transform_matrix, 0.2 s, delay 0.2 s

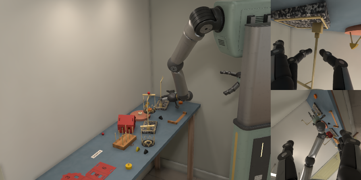R 313 -65 268, 56 75 -34, -61 10 -79, 126, tips 0 -75 145, 23 74 147, 0 74 147, -23 74 147. L 604 282 97, 78 56 -28, -59 80 -3, 20, tips 0 19 144, 23 -91 139, 0 -18 146, -23 -91 139. Base. Camera -1166 870 871, 91 -20 -35, -23 -97 -5
right matrix: 0.558 -0.611 0.562 0.313 -0.648 0.103 0.755 -0.065 -0.519 -0.785 -0.338 0.268; gripper: 0.126; thumb: 0.000 -0.075 0.145; index: 0.023 0.074 0.147; middle: 0.000 0.074 0.147; ring: -0.023 0.074 0.147
left matrix: -0.207 -0.593 0.778 0.604 -0.191 0.804 0.563 0.282 -0.960 -0.032 -0.280 0.097; gripper: 0.020; thumb: 0.000 0.019 0.144; index: 0.023 -0.091 0.139; middle: 0.000 -0.018 0.146; ring: -0.023 -0.091 0.139
base: 0.000 0.000 0.000

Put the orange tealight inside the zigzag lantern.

right matrix: 0.558 -0.611 0.562 0.314 -0.649 0.102 0.754 -0.065 -0.518 -0.785 -0.339 0.268
left matrix: -0.206 -0.593 0.778 0.601 -0.191 0.804 0.563 0.279 -0.960 -0.033 -0.279 0.101; thumb: 0.000 0.021 0.144; index: 0.023 -0.102 0.130; ring: -0.023 -0.102 0.130
